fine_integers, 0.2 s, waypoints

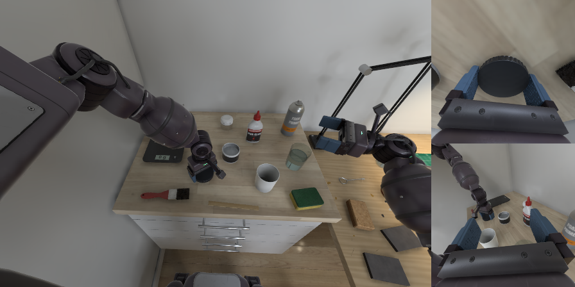R 541 -313 244, 41 91 -2, 91 -41 -1, 94. L 532 70 12, 0 0 -100, -59 81 0, 83. Camera 135 3 617, 68 3 -74, 4 -100 0
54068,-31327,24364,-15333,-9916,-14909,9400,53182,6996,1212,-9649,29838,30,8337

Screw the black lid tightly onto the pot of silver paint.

54076,-31322,24365,-15333,-9916,-14909,9400,53169,7006,1114,-9641,29831,6,7317
